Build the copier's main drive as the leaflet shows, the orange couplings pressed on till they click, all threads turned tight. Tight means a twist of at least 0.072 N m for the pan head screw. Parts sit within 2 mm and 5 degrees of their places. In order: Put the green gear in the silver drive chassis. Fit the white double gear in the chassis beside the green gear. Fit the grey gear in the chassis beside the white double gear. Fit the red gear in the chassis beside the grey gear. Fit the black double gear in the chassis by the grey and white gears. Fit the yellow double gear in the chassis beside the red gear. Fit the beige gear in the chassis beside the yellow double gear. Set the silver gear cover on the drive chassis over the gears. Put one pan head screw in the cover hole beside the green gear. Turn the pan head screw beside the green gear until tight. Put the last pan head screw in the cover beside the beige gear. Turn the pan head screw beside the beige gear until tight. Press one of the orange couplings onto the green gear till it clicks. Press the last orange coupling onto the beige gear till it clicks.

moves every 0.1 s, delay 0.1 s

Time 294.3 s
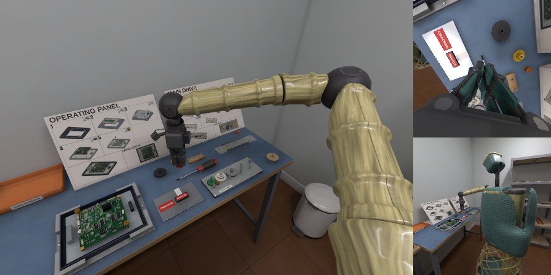C536 R477627382501600500507500600007e595550368 E480535

R554500506500502499500
R554500506
R554501506500501500500e547512474
R553500506500501500500e545515473
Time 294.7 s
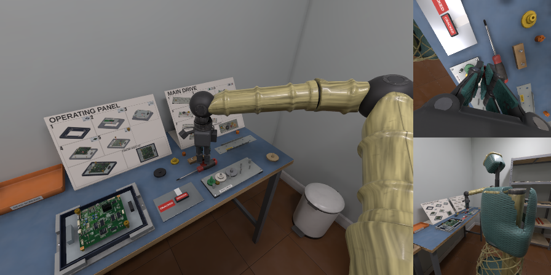C536 R501628385501600500509500600007e617553359 E480535

R553500506500502499500e543515472
R549500505
R543501504
R534502503499501499500
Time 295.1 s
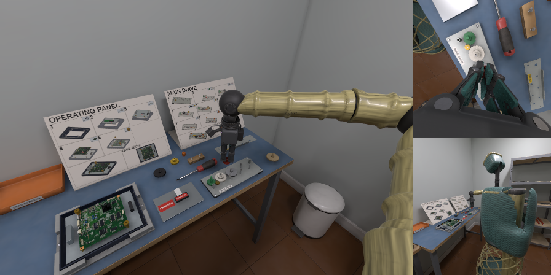C536 R523628388500600500511500599007e636559346 E480535

R524503503
R515506503
R510510501
R506513500
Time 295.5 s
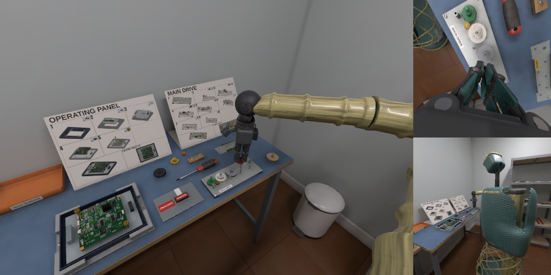C536 R535629389501600499512501599007e644563339 E480535

R503514500501500500500
R500513500
R499511500
R499506500
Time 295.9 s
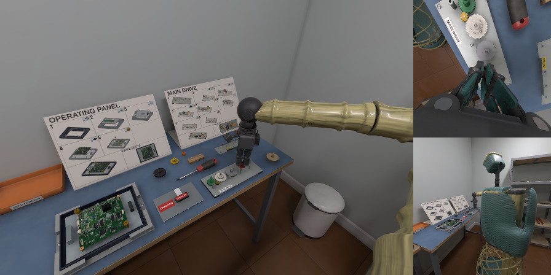C536 R537635389501600499512500599007e645565339 E480535

hold
hold
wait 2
R499502499
R499504499
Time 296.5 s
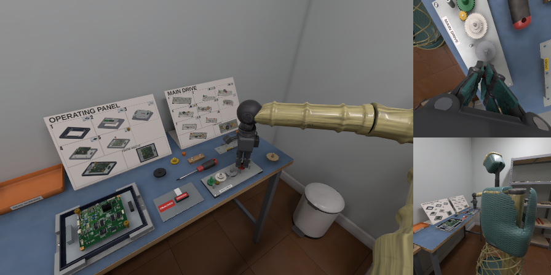C536 R537637390501600500512500599007e645565339 E480535

R500505500
R500504500
R500504500
R499505500
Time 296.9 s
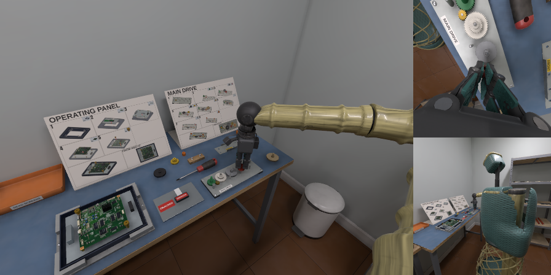C536 R537639390501600499512500599007e645565339 E480535

hold
hold
hold
hold
hold
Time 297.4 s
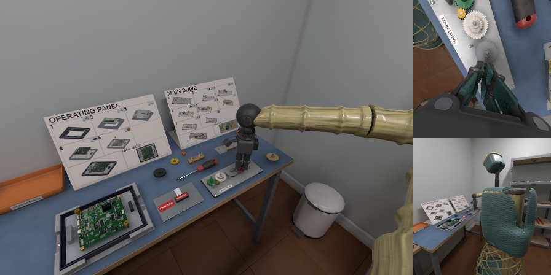C536 R537640389501600499512500599007e645566339 E480535

R500505500
R499511500
R499513500
R499511500
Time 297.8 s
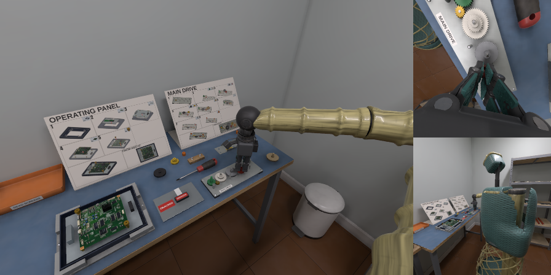C536 R537643390501600499512500599007e644566340 E480535

R499507500
hold
hold
R499501500500500500510
R499501500500500500507
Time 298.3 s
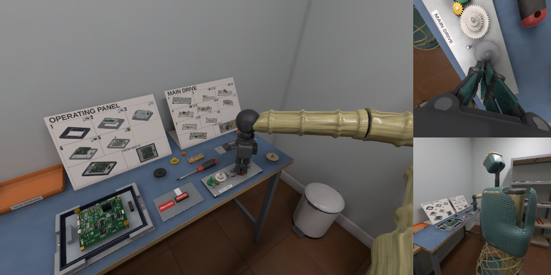C536 R537646390501600500512500599007e644567340 E480535

hold
R500500500
hold
hold
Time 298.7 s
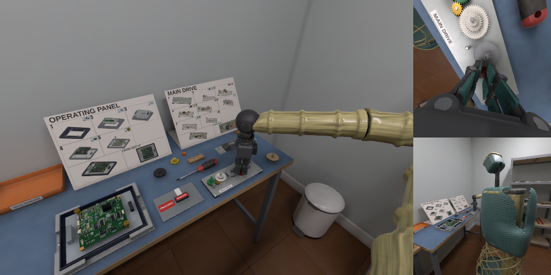C536 R537646390501600500512500599014e644567340 E480535

hold
hold
R500499499
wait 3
R498491500e500501500
